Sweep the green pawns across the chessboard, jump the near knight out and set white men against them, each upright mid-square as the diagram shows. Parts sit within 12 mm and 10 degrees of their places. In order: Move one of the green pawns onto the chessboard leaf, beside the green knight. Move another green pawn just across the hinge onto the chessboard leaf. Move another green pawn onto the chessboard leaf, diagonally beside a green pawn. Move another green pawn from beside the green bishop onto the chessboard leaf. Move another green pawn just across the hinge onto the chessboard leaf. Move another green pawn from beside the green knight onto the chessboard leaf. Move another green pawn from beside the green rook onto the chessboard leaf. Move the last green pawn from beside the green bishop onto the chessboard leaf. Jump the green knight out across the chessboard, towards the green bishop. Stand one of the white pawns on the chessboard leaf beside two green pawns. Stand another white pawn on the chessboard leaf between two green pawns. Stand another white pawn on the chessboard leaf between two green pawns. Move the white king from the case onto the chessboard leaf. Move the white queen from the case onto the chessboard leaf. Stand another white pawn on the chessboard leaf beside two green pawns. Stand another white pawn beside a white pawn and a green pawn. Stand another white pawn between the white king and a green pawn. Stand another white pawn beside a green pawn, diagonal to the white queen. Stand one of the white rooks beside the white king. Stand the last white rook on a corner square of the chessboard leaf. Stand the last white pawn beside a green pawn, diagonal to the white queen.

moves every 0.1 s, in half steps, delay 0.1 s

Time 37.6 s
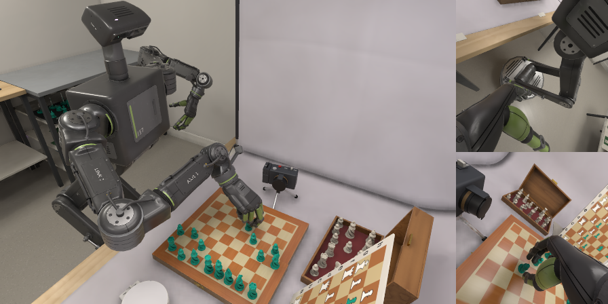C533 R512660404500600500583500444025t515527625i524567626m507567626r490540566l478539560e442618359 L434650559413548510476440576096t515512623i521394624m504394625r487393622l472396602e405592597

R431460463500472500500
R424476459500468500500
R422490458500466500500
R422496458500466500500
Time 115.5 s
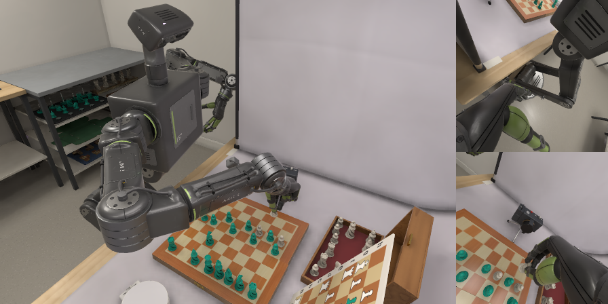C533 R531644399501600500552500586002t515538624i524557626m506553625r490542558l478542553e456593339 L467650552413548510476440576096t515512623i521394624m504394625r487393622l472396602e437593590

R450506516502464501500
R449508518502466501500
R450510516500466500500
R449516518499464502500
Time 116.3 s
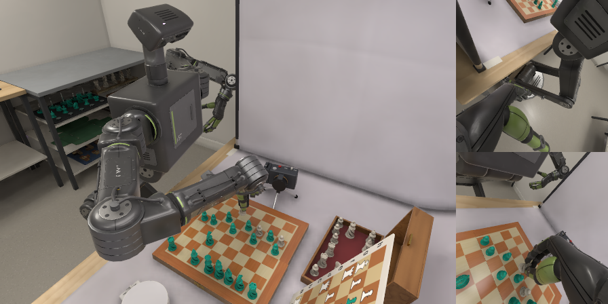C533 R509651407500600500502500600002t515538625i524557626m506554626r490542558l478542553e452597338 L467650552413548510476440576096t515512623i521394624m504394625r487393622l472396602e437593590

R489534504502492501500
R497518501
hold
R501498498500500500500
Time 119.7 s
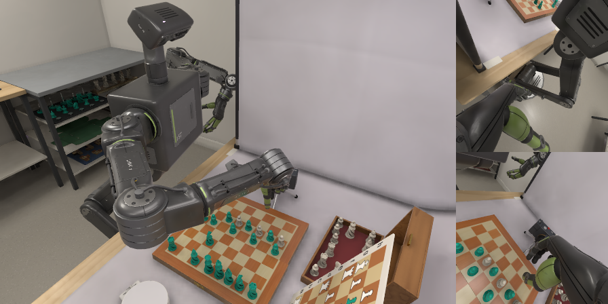C533 R530644406499600500524500597025t515527625i524566626m506567625r490540566l478539559e464593342 L467650552413548510476440576096t515512623i521394624m504394625r487393622l472396602e438593590

R601496488501538498500
R601500488498536499500
R601504488498536499500e553490537
R599508487501536498500e554494539
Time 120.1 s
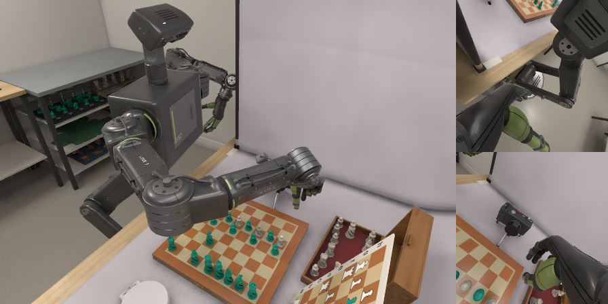C533 R551643403499600500550500587025t515527625i524566626m506567625r490540566l478539559e475592348 L467650552413548510476440576096t515512623i521394624m504394625r487393622l472396602e437593590

R599512487501536498500e554500544
R599518487499536497500e556506549
R596524488498536499500e557510556
R594526489499534497500e558512563 Le496504500
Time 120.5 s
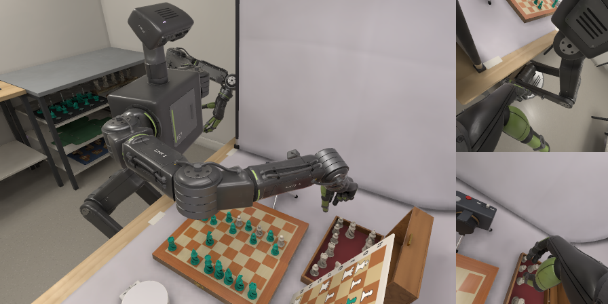C533 R573646401499600500571500571025t515526625i524566626m506567625r490540566l478539559e487592358 L467650552413548510476440576096t515512623i521394624m504394625r487393622l472396602e438592590

R576534490499528497500
R548538492498520499500
R526530492499510497500
R509518495499504497500
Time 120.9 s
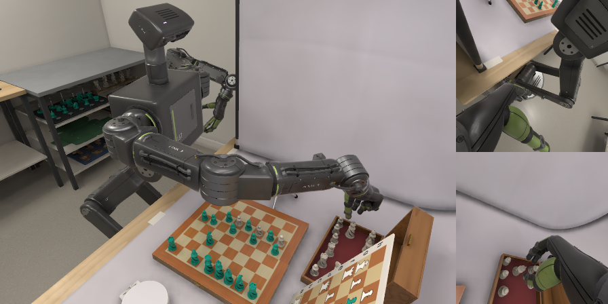C533 R589652400499600500584501555025t515526625i524566626m506567625r490540566l478539559e497596370 L467650552413548510476440576096t515512623i521394624m504394625r487393622l472396602e438593590

hold
hold
hold
R501498498
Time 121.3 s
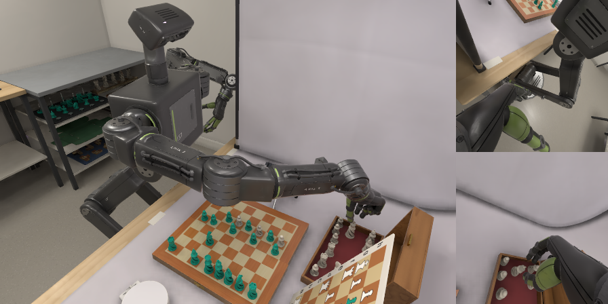C533 R590654400500600500584500554025t515526625i524566626m506567625r490540566l478539559e498597371 L467650552413548510476440576096t515512623i521394624m504394625r487393622l472396602e438593590

hold
hold
hold
R498514499
R500528500
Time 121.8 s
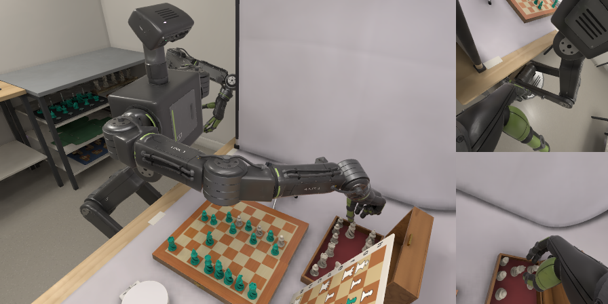C533 R590654400500600500584500554025t515526625i524566626m506567625r490540566l478539559e498597371 L467650552413548510476440576096t515512623i521394624m504394625r487393622l472396602e438593590

R501536498
R501534498
R500526500
R500518500
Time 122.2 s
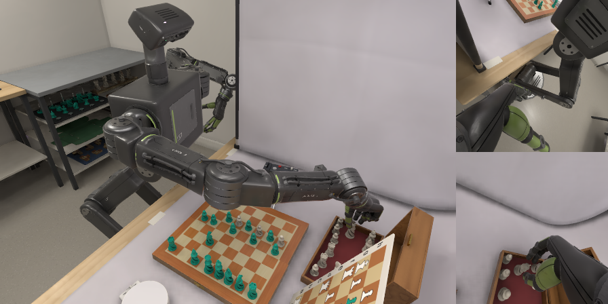C533 R590661400500600500584500554025t515526625i524566626m506567625r490540566l478539559e498601372 L467650552413548510476440576096t515512623i521394624m504394625r487393622l472396602e438593590

hold
R499502497
hold
Rt500507500i500494500m500495500
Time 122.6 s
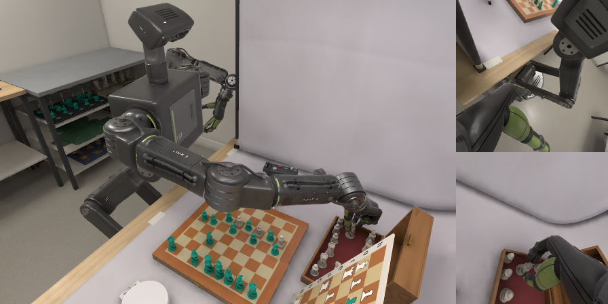C533 R591664400500600500584500554025t515526625i524566626m506567625r490540566l478539559e498603372 L467650552413548510476440576096t515512623i521394624m504394625r487393622l472396602e438593590

R498498499
Rt500506500i500494500m500495500
Rt500506500i500494500m500494500
Rt500505500i500494500m500495500
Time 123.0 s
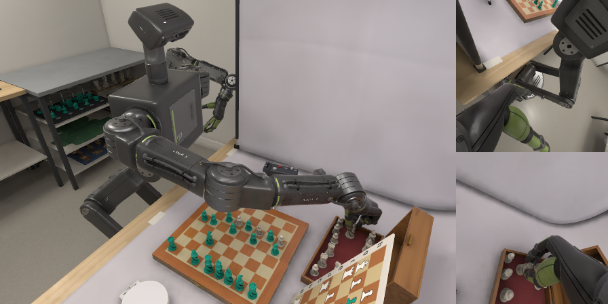C533 R590664400500600500584500554012t515533625i524560626m506561626r490540566l478539559e498603372 L467650552413548510476440576096t515512623i521394624m504394625r487393622l472396602e438593590

Rt500506500i500494500m500494500
Rt501501499i499499499m500494499
Rt501506498i499496499m500498499
Rt501511497i498495498m500497498r500500497l501501498
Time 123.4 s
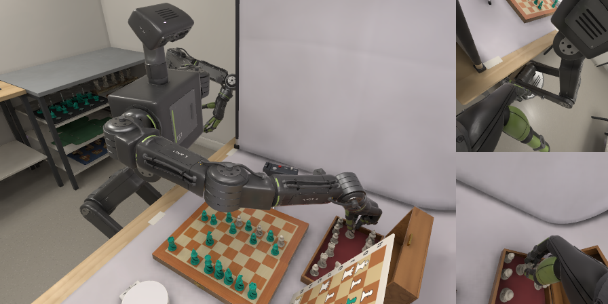C533 R590664400500600500584500554007t515534625i524557626m506556626r490540566l478539559e498603372 L467650552413548510476440576096t515512623i521394624m504394625r487393622l472396602e438593590

Rt500509498i499496499m500499499
R498492499t501507498r500500497l501501497
R498478499m500498498r500500497
R498460499m500497498l500500498
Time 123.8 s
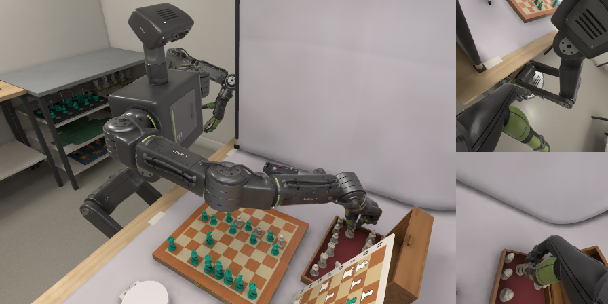C533 R590663400500600500584500554005t515536625i524557626m506557626r490540563l479540556e498603372 L467650552413548510476440576096t515512623i521394624m504394625r487393622l472396602e438593590

R494442499e494460488
R474434503500506500500i499495498r500501498l500500499
R446438507500512500500
R419456512502516501500t501507498l500501499
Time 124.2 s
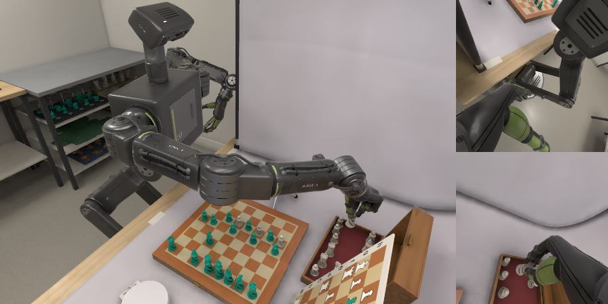C533 R587651400500600499586500551005t515536625i524556626m507557625r490541560l479540555e496595368 L467650552413548510476440576096t515512623i521394624m504394625r487393622l472396602e438592590

R406472515502520501500t501508498r500501499e439442442
R401486517502520501500t501509497m499496498r499501498l500501499e438442453
R400494519501520503500l500500499
R403502518501520503500l500500499
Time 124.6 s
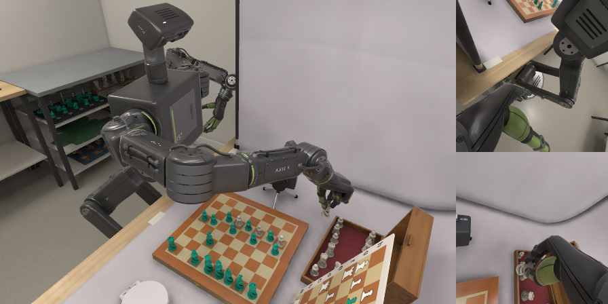C533 R567646403501600500592499538005t514537625i524557626m506557625r490542558l478541553e483582356 L467650552413548510476440576096t515512623i521394624m504394625r487393622l472396602e438593590

R404508516502520501500t501508498i499494498
R406514515502520501500
R413518514501520503500
R430524511501516503500e479502488
